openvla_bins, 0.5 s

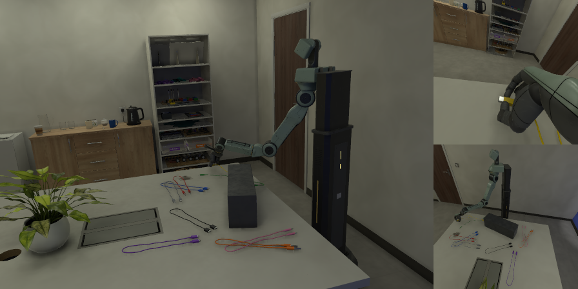R -47 165 2474, -30 91 27, 8 -26 96, 2, tips 24 41 128, 26 69 131, 8 54 75, -13 52 67. Base. Camera 1574, -5 -96 -26

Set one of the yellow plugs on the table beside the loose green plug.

84 152 126 126 131 128 0 128 128 128 128 128 128 128 128 128 128 128 128 128 128 128
